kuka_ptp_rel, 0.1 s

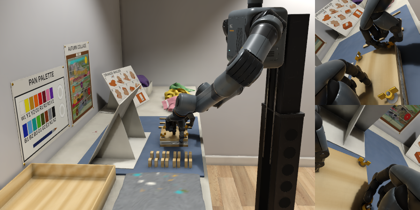R joints -20 14 -52 109 -43 -83 88, 341 -95 54, 0 -1 -100, 80 -60 0, 1, tips 11 34 107, 25 58 109, 6 44 70, -13 42 62. L joints 43 56 -92 113 32 -21 20, 404 40 62, 1 -5 -100, -33 94 -6, 49, tips 16 -2 123, 28 -91 125, 6 -44 75, -13 -41 66. Torso joints 798. Base. Camera 596 1338 557, -8 -96 -26, -100 9 -2

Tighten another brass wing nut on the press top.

R: PTP_REL {A1 1.59, A2 -0.29, A3 -0.73, A4 -0.90, A5 1.06, A6 -3.25, A7 3.61}
R: GRIP(0.0)
R: SET_ring({ring_x 0.0, ring_y -1.0, ring_z 0.9})
L: PTP_REL {A1 -0.04, A2 0.03, A3 0.00, A4 -0.01, A5 -0.03, A6 0.06, A7 -0.02}
L: GRIP(33.8)
